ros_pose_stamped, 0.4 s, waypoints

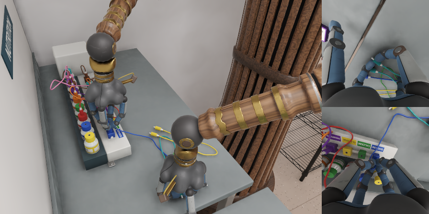R 691 -10 972, 6 2 -100, 58 81 5, 0, tips 0 -9 179, 11 0 179, -1 10 180, -9 0 179. L 587 296 861, 0 -1 -100, 96 -29 0, 6, tips 0 13 161, 124 0 174, 1 -13 161, -134 0 167. Base. Camera 861 629 1562, -40 -67 -63, -86 51 1
right_pose: {position: {x: 0.6913, y: -0.0101, z: 0.9724}, orientation: {x: 0.304, y: 0.952, z: 0.019, w: 0.026}}
right_gripper: {position: 0.0000}
right_thumb: {thumb_x: 0.0000, thumb_y: -0.0089, thumb_z: 0.1793}
right_index: {index_x: 0.0108, index_y: 0.0001, index_z: 0.1790}
right_middle: {middle_x: -0.0009, middle_y: 0.0101, middle_z: 0.1802}
right_ring: {ring_x: -0.0093, ring_y: -0.0001, ring_z: 0.1789}
left_pose: {position: {x: 0.5874, y: 0.2960, z: 0.8612}, orientation: {x: 0.803, y: 0.596, z: -0.004, w: 0.003}}
left_gripper: {position: 0.0063}
left_thumb: {thumb_x: 0.0000, thumb_y: 0.0127, thumb_z: 0.1608}
left_index: {index_x: 0.1240, index_y: 0.0000, index_z: 0.1742}
left_middle: {middle_x: 0.0009, middle_y: -0.0131, middle_z: 0.1609}
left_ring: {ring_x: -0.1342, ring_y: 0.0004, ring_z: 0.1667}
base: {forward: 0.0000, left: 0.0000, turn_left: 0.000}

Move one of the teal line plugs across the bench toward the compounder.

right_pose: {position: {x: 0.6899, y: -0.0099, z: 0.9655}, orientation: {x: 0.304, y: 0.952, z: 0.021, w: 0.022}}
right_thumb: {thumb_x: 0.0000, thumb_y: 0.0129, thumb_z: 0.1647}
right_index: {index_x: -0.0190, index_y: 0.0002, index_z: 0.1574}
right_middle: {middle_x: 0.0003, middle_y: -0.0226, middle_z: 0.1564}
right_ring: {ring_x: 0.0204, ring_y: -0.0001, ring_z: 0.1573}
left_pose: {position: {x: 0.5876, y: 0.2973, z: 0.8642}, orientation: {x: 0.798, y: 0.603, z: 0.000, w: -0.001}}
left_gripper: {position: 0.0000}
left_thumb: {thumb_x: 0.0000, thumb_y: -0.0042, thumb_z: 0.1462}
left_index: {index_x: 0.1291, index_y: 0.0000, index_z: 0.1707}
left_middle: {middle_x: 0.0000, middle_y: 0.0136, middle_z: 0.1368}
left_ring: {ring_x: -0.1263, ring_y: 0.0003, ring_z: 0.1716}
base: {forward: -0.0001, left: -0.0002, turn_left: 0.001}
